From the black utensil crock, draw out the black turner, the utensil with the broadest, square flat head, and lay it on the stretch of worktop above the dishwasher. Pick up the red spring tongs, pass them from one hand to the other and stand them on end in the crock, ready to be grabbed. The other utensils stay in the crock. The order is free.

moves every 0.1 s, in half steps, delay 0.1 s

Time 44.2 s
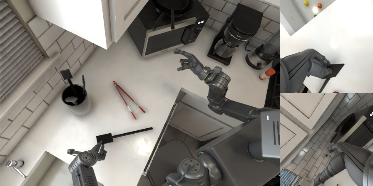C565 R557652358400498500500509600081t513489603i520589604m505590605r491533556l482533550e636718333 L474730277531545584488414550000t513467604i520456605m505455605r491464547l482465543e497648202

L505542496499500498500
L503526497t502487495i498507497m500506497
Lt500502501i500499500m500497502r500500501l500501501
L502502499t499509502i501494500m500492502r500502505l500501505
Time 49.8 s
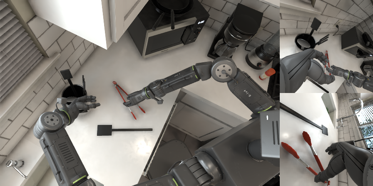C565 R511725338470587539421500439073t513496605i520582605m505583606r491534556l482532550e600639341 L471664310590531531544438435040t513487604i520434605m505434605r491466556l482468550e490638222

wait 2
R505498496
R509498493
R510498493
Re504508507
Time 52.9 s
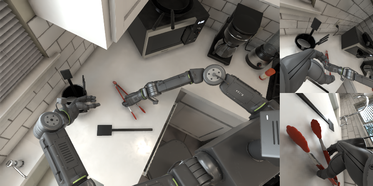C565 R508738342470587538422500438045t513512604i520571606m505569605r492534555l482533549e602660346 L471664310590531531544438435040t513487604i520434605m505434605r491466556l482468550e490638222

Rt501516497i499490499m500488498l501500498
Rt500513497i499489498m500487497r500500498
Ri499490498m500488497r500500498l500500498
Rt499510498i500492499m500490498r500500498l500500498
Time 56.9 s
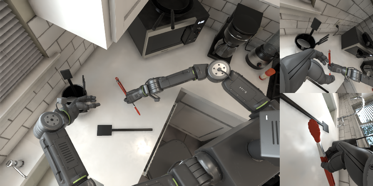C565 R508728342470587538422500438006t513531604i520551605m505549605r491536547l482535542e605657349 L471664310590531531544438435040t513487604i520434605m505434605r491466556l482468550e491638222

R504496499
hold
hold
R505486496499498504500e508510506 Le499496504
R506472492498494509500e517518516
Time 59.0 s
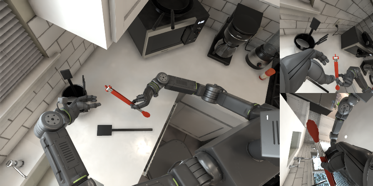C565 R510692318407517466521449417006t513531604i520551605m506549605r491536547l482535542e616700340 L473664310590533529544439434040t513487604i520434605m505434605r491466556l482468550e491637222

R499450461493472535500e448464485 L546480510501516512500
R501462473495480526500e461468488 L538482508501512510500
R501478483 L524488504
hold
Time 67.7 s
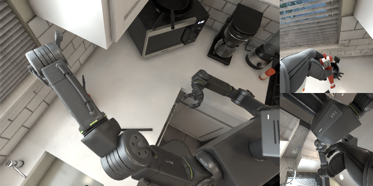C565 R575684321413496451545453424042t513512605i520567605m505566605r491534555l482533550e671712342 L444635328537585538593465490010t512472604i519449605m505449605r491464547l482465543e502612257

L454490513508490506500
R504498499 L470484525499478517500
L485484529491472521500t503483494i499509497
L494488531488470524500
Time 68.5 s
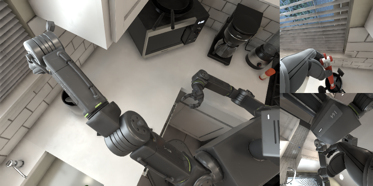C565 R575684321413496451545453424042t513512605i520567605m505566605r491534555l482533550e671712342 L435634335516590541597478510010t513472604i519449605m505449605r491464547l482465543e504615269

L493562506496472514500e493504491
L495576497498476509500
L498582492499480504500
L498586492499484502500
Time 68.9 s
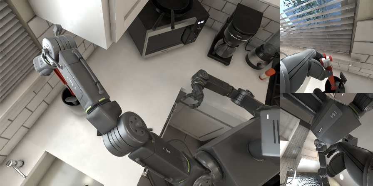C565 R575684321413496451545453424042t513512605i520567605m505566605r491534555l482533550e671712342 L432644337501592538595487528011t513472604i519449605m505449605r491464547l482465543e503615268

L499590496499486502500
L502590499497488503500e481528499
L504590501496492501500e480534502
L505588503496494501500e481536507
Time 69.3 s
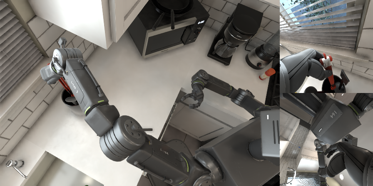C565 R575684321413496451545453424042t513512605i520567605m505566605r491534555l482533550e671712342 L431661336496593537592489537011t513472604i519449605m505449605r491464547l482465543e500619266

L505588503496496501500e485536513
L505584505496496501500
L505576503
L504564501498498501500
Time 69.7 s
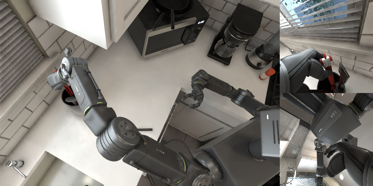C565 R575684321413496451545453424042t513512605i520567605m505566605r491534555l482533550e671712342 L431676337495594535591491539011t513472604i519449605m505449605r491464547l482465543e497624267

L504548499
L504532499
L504518499
hold
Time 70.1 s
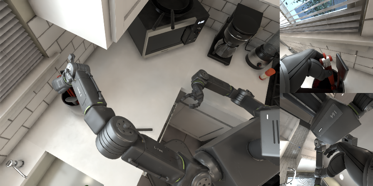C565 R575684321413496451545453424042t513512605i520567605m505566605r491534555l482533550e671712342 L431683337494594534591491540011t513472604i519449605m505449605r491464547l482465543e497626268

hold
hold
hold
L503498497t501491497i500504498m500504498
Lt500499500i500501500m500501500
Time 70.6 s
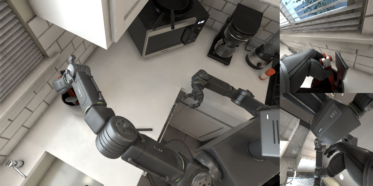C565 R575684321413496451545453424042t513512605i520567605m505566605r491534555l482533550e671712342 L431685337494594534591491540011t513472604i519449605m505449605r491464547l482465543e497626269

Lt500501500i500499500m500499500
Lt500498499i499500500m500500499
Lt501496499i499499500m500500499
Lt501497499i500499500m500500499
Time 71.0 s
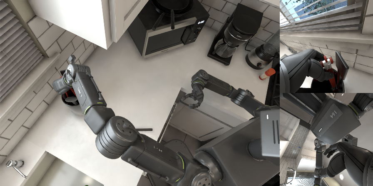C565 R575684321413496451545453424042t513512605i520567605m505566605r491534555l482533550e671712342 L431685337494594534591491540022t512480605i520446606m505445606r491464547l482465543e497626268

Lt501503499i500492499m500494499r500501503l500500502
Lt501508499i500487499m500490499l500501502
Lt501509498i500488499m500489498r500502506l500502505
Lt500505500i500495500m500495500r500500504l500501503
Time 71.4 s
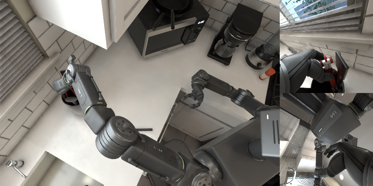C565 R575684321413496451545453424042t513512605i520567605m505566605r491534555l482533550e671712342 L431685337494594534591491540034t513484604i519437605m505437605r491465549l482466544e497626268

L504498499t500501500i500501500r500500502
Lm500502501r500500502l501500501
Ll501500501
L504500499
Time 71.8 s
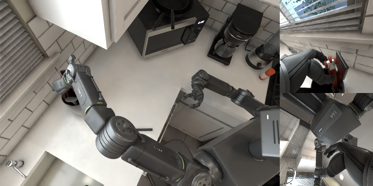C565 R575684321413496451545453424042t513512605i520567605m505566605r491534555l482533550e671712342 L431685337494594534591491540039t513486604i519435605m505435605r492466554l482467548e497626269

Lr500500502l500500501
L503502497l500500501
L503502497l500500501
Ll500500501
hold
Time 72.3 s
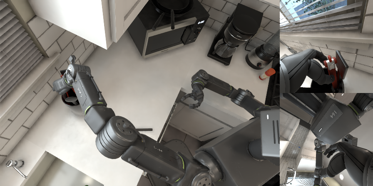C565 R575684321413496451545453424042t513512605i520567605m505566605r491534555l482533550e671712342 L431685337494594534591491540039t513486604i519435605m505435605r492466555l482467549e496627268

hold
L503494497l501500501
L503486495
L504474493
L505464488
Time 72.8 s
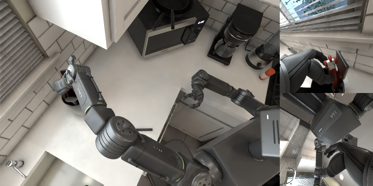C565 R575684321413496451545453424042t513512605i520567605m505566605r491534555l482533550e671712342 L431684337494594534591491540039t513486604i519435605m505435605r492466555l482467550e497626268

L507448481
L509432475
L507414467t500506500i500494500m500494500
L505402457
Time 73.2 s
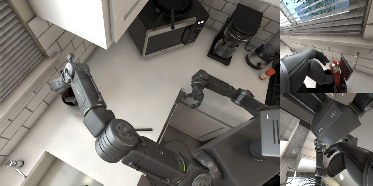C565 R575684321413496451545453424042t513512605i520567605m505566605r491534555l482533550e671712342 L432678335494594534591491540039t513486604i519435605m505435605r492466555l482467550e497623265

L502396449t500505500
L501394446
L499396444
L499400444
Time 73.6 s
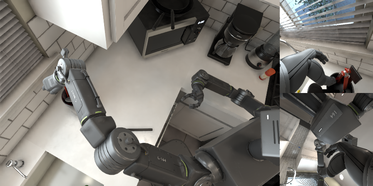C565 R575684321413496451545453424042t513512605i520567605m505566605r491534555l482533550e671712342 L432661328494594534591491540050t513492604i519430605m505430605r492466555l482467550e498617257

L499414451
L500434463
L501458475
L503478487
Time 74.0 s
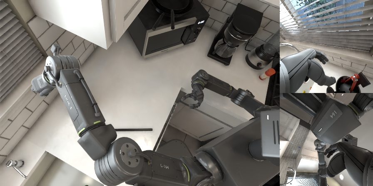C565 R575684321413496451545453424042t513512605i520567605m505566605r491534555l482533550e670712342 L431646319494594534591491540050t513492604i519430605m505429605r492466555l482467550e500613251

hold
hold
hold
hold
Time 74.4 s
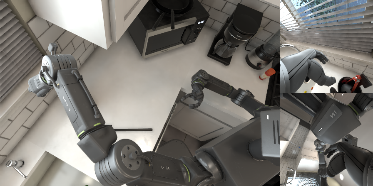C565 R575684321413496451545453424042t513512605i520567605m505566605r491534555l482533550e670712342 L431644318495594534591491540050t513492604i519430605m505429605r492466555l482467550e500612251

hold
hold
hold
hold
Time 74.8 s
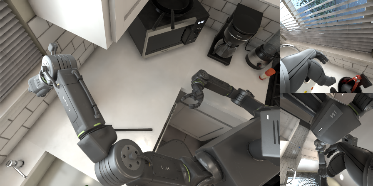C565 R575684321413496451545453424042t513512605i520567605m505566605r491534555l482533550e670712342 L431644318494594534591491540050t513492604i519430605m505429605r492466555l482467550e500612251

hold
hold
hold
hold
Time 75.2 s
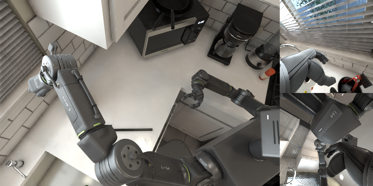C565 R575684321413496451545453424042t513512605i520567605m505566605r491534555l482533550e670712342 L431644318494594534591491540050t513492604i519430605m505429605r492466555l482467550e500612251

done
